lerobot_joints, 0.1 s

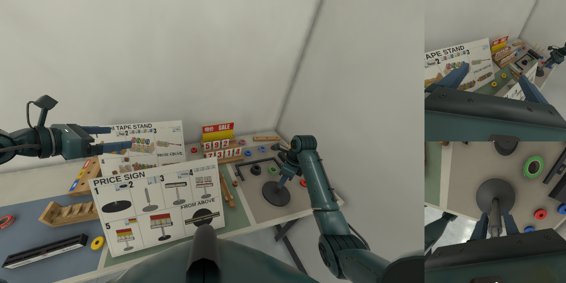R joints 23 18 1 91 18 -115 133, 462 -329 916, -1 0 -100, 73 -68 -1, 32. L joints 3 59 14 128 -99 60 -8, 457 272 1179, 70 -54 -48, -61 -79 0, 110. Torso joints 508. Base. Camera 114 -3 1445, 76 -3 -65, -4 -100 0
{"right_j1.pos": 22.7, "right_j2.pos": 17.6, "right_j3.pos": 0.6, "right_j4.pos": 91.5, "right_j5.pos": 17.7, "right_j6.pos": -114.7, "right_j7.pos": 133.2, "right_grip.pos": 29, "left_j1.pos": 3.0, "left_j2.pos": 59.2, "left_j3.pos": 13.8, "left_j4.pos": 127.7, "left_j5.pos": -99.1, "left_j6.pos": 59.9, "left_j7.pos": -7.7, "left_grip.pos": 100, "t1.pos": 507.9, "forward.pos": 0.0, "left.pos": 0.0, "turn_left.pos": 0.0}

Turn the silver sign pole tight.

{"right_j1.pos": 22.8, "right_j2.pos": 20.5, "right_j3.pos": -2.4, "right_j4.pos": 91.3, "right_j5.pos": 21.7, "right_j6.pos": -113.6, "right_j7.pos": 125.7, "right_grip.pos": 29, "left_j1.pos": 2.9, "left_j2.pos": 59.1, "left_j3.pos": 13.7, "left_j4.pos": 127.8, "left_j5.pos": -99.2, "left_j6.pos": 59.8, "left_j7.pos": -7.7, "left_grip.pos": 100, "t1.pos": 508.3, "forward.pos": -0.1, "left.pos": -0.1, "turn_left.pos": 0.0}
